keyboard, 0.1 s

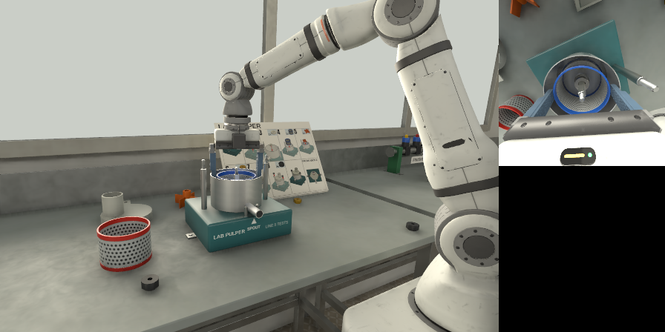R -31 183 727, 0 100 0, 98 0 18, 108. Camera 332, 0 21 98, 100 -2 0

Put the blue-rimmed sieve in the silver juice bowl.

> r6 z2
